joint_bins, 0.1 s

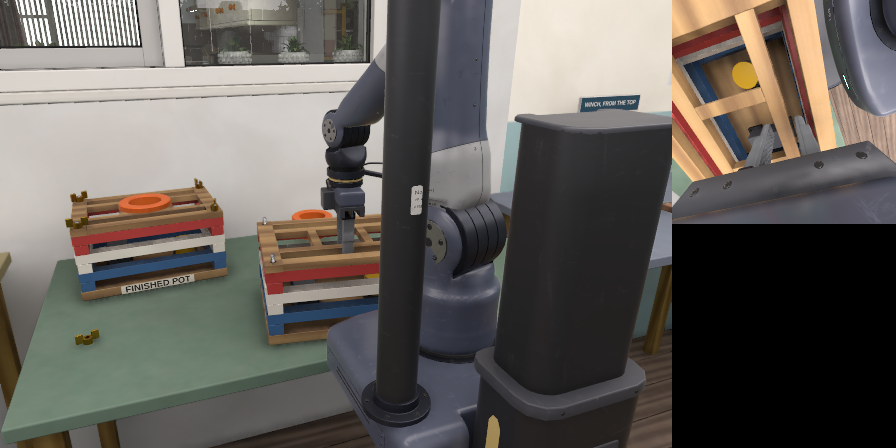R joints -17 10 122 0 49 -65, 312 78 170, -1 0 -100, -99 15 1, 33. Torso joints 499. Base. Camera -546 417 549, 88 -33 -34, -35 -94 0

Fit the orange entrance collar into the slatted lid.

129 124 124 128 136 127 75 128 128 128 128
